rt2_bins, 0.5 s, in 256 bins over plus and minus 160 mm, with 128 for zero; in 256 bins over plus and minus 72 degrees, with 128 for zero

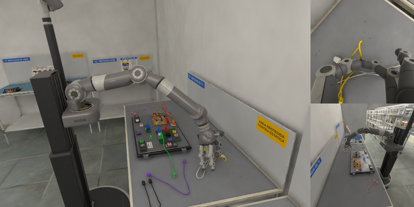R 785 -383 47, 26 -35 -90, -83 -56 -3, 0, tips 0 -13 158, 30 95 176, 0 6 161, -30 94 176. Base. Camera 302 -1188 739, 18 92 -36, 98 -21 -6

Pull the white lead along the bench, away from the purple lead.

0 126 140 166 129 131 138 255 128 128 128 128 128 128 128 128 128 128 128 128 128 128 128
